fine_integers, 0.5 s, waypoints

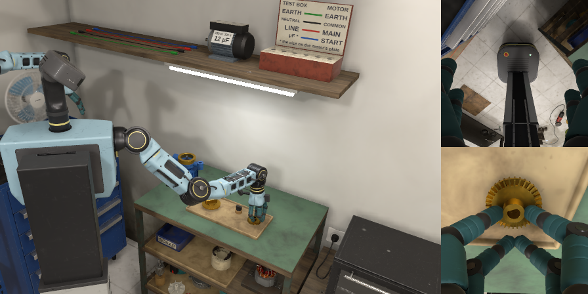R 90 -732 32, -9 -10 -99, 77 -64 0, 19, tips 18 -18 131, 19 17 131, -19 7 131, -19 -7 131. L 473 42 416, 0 0 -100, 0 -100 0, 112, tips 19 66 131, 19 -66 131, -19 -66 131, -19 66 131. Base. Camera -1115 -223 1038, 86 -23 -46, -24 -97 4
9039,-73185,3228,27871,13102,-1907,1923,1849,-1837,13104,1857,1706,13106,-1857,688,13122,-1857,-665,13127,47265,4163,41624,31409,10,-6,11170,1857,6610,13104,1857,-6607,13105,-1857,-6607,13104,-1857,6613,13102,0,0,0

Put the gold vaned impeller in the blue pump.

9037,-73194,3303,27869,13103,-1908,132,1849,-844,12728,1857,110,12507,-1857,-622,12418,-1857,695,12422,47277,4188,41620,31415,7,-10,11170,1857,6610,13104,1857,-6607,13105,-1857,-6607,13104,-1857,6613,13102,-9,-6,0
